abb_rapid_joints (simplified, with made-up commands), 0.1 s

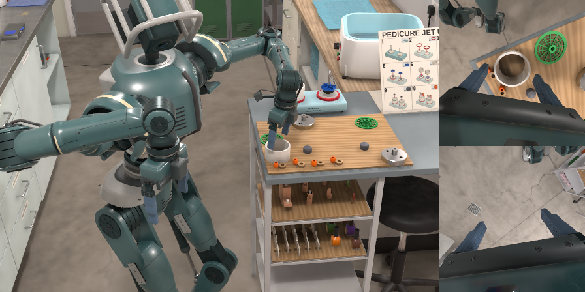R joints 14 111 10 120 -60 100 -148, 299 -376 291, 0 0 -100, 0 100 0, 110. L joints 67 76 -74 135 89 -94 55, 282 278 82, -14 0 -99, 7 100 -1, 90. Torso joints 430. Base. Camera 873 -1181 1040, -41 74 -53, 89 46 -4
T_ROB_R: MoveAbsJ [14.2,111.0,9.7,120.4,-59.8,99.5,-147.9], v10, fine, tool0;
T_ROB_R: g_MoveTo 110.0;
T_ROB_L: MoveAbsJ [66.9,75.6,-73.6,135.2,88.9,-94.1,54.9], v10, fine, tool0;
T_ROB_L: g_MoveTo 89.9;
Set_torso [429.8];
Set_base [0.0,0.0,0.0];

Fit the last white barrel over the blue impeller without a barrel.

T_ROB_R: MoveAbsJ [14.1,111.0,9.7,120.4,-59.7,99.5,-147.9], v10, fine, tool0;
T_ROB_L: MoveAbsJ [65.7,75.7,-74.3,134.9,87.3,-92.8,54.4], v50, fine, tool0;
Set_base [-0.1,0.1,0.0];
